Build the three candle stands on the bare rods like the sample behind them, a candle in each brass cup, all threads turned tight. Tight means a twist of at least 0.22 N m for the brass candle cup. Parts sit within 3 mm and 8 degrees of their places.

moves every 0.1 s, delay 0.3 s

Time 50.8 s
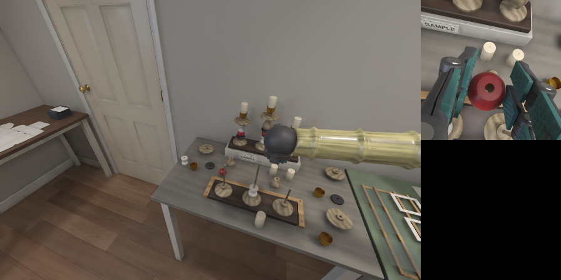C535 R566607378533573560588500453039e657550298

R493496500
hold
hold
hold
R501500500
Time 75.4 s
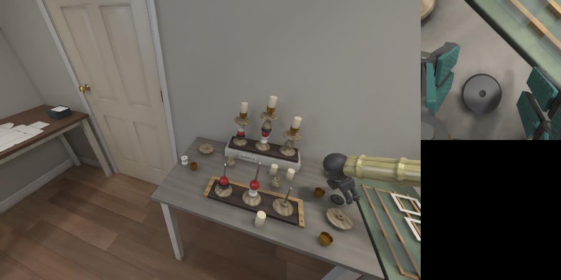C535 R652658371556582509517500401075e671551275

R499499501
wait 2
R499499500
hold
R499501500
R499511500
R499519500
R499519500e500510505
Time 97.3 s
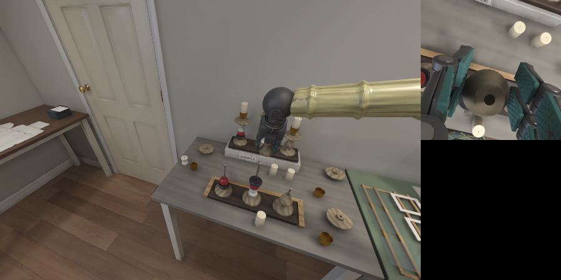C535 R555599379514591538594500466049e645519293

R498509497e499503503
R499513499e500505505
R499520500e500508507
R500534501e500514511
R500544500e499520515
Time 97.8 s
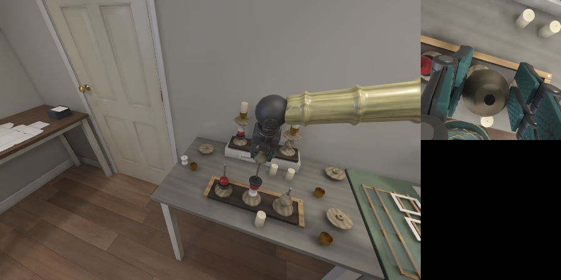C535 R550602373514591538594500466049e643518295

R500544500e499521515
R499537500e499517512
R499525499e499512508
R499513499e500507504
R500505500
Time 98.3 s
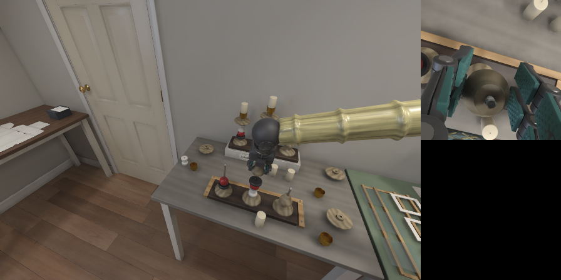C535 R550620373514591538594500466049e643527301

R500501500500500500520
hold
hold
hold
hold
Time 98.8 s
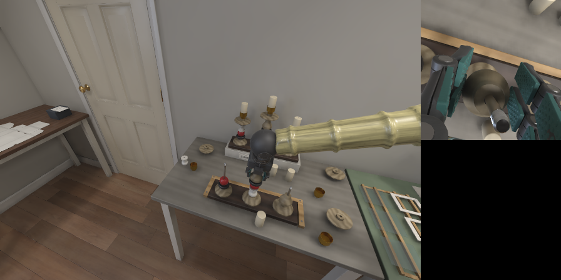C535 R550627373514591538594500466065e643530304

hold
R497486495
R495469490e500483490
R491453486e498476486
R486445485e495471485
R479442489e488469489
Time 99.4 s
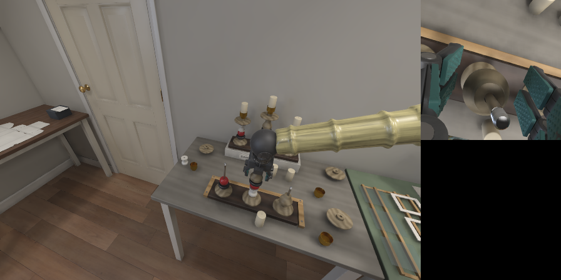C535 R549624371514591538594500466069e643526301

R472444496e480470497
R461456508501498499500e469474510
R453471521502497499497e460481523
R450489532503496499500e454491532
R450503538504495499500e453500536
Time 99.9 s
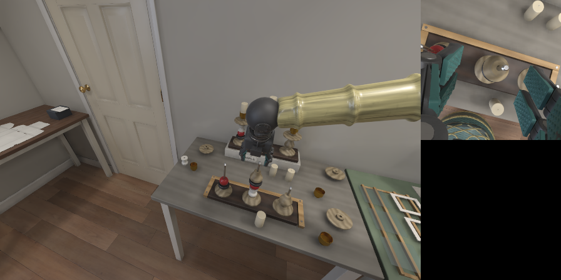C535 R539595367514591539594500466069e635511299

R451515541505494499500e454507537
R453521542506494499495e455512536
R456525542506493499500e458516534
R458528542506493499500e460519532
R459531542507493500500e460522530
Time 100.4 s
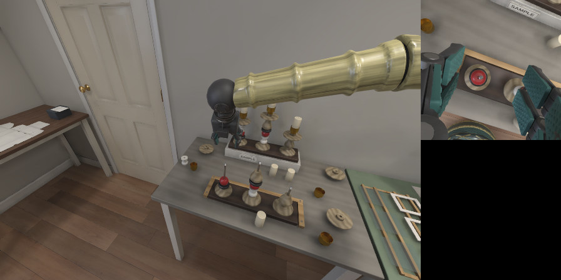C535 R515592383513589544596499473066e614510313

R459533542507492500500e461525528
R461534541507492499500e463528526
R463535539507493500500e464530524
R464538539507493500500e464531522
R465540538507493500500e465534521
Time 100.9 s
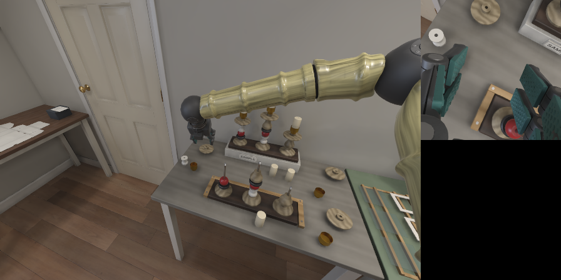C535 R490609408508583555599499486061e587523333

R466544537507493500500e466537519
R469546534506494501500e468540517
R475547528505495501500e472539514
R481546522504496501500e477536511
R489538513503497500500e486528507
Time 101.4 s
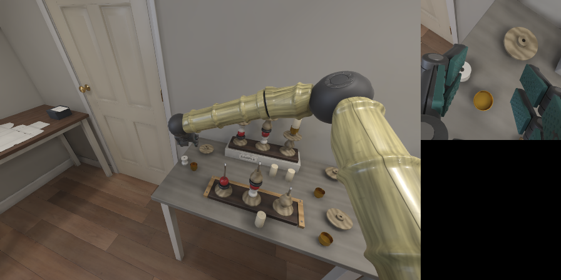C535 R473628426503577563600499497061e571537342

R496527505502498500500e494519504
R499513500e500510502
R501504500
R501501500
hold
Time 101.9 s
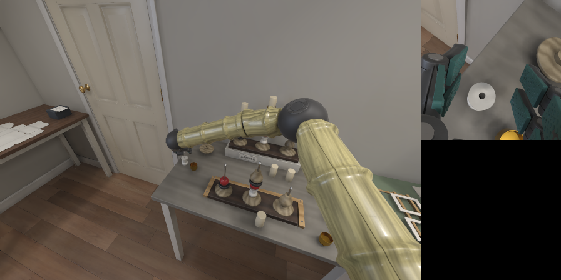C535 R464649436498574567600500503061e560554347

hold
hold
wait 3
R501512500
R501522500
R500522500e498514502
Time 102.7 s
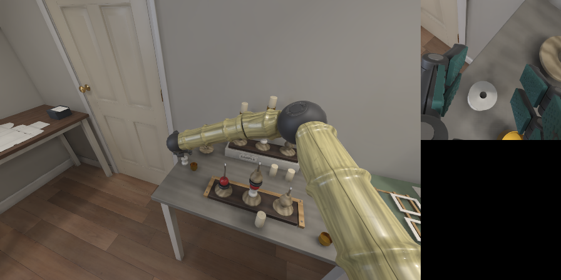C535 R464650436498573568600500503061e561555347

R500513500501500500500e500512502
R501507499e501507501
Re500501500
hold
hold
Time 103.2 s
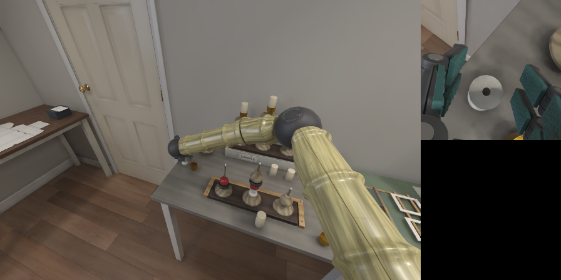C535 R464658436498573568600500503061e560560348

R500499500500500500460
R500499500500500500460
R499500500500500500460
R499500500500500500460
R500500500500500500490
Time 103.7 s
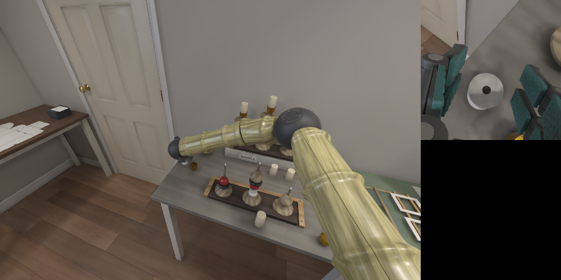C535 R465658436498573568600500503055e560560348

R500500500500500500490
R501498499500500500490
R502486498
R505470496e511479496
R514457488e522469493
R523451479e532461489
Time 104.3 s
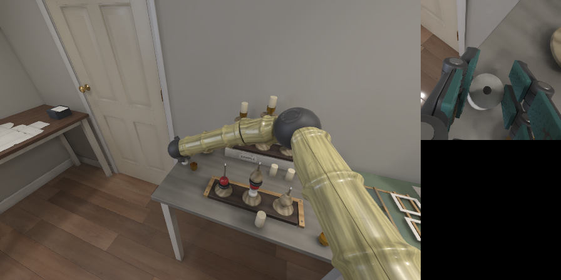C535 R465658436498573568600500503036e560558347

R532453473500501500500e539458485
R537458468e542460482
R539464465499501500500e544464480
R541467464e545467478
R543469463499501500500e545469475
